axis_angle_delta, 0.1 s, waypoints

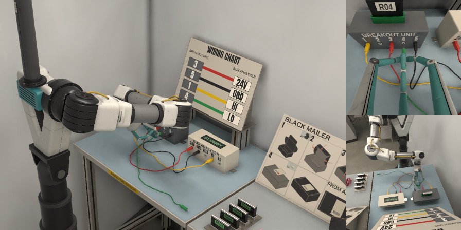R 561 86 893, 69 -2 -73, -38 -86 -34, 14, tips 0 -6 197, 7 8 199, 20 -11 176. Camera -711 -1419 2122, 59 64 -49, 74 -67 1

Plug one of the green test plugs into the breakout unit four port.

position: 0.5 0.1 0.0; rotation: 0.05 0.97 0.25 2.1; gripper: 0.0; thumb: 0.0 0.6 -0.3; index: -0.6 -0.8 -0.3; middle: 0.0 0.0 0.1
